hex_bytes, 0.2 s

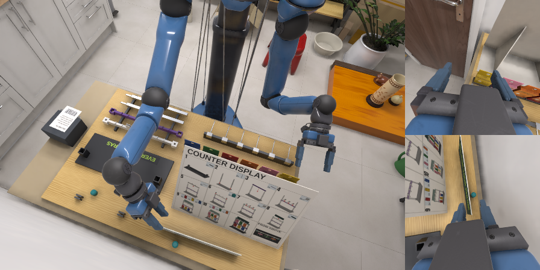R -92 755 104, 47 77 -44, -27 -35 -90, 36. L 439 745 291, -15 50 -85, -99 0 17, 94. Base. Camera 1763, 5 88 48, 100 -5 0

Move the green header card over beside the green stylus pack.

8008008008008008009E5800800800800800800000800800800
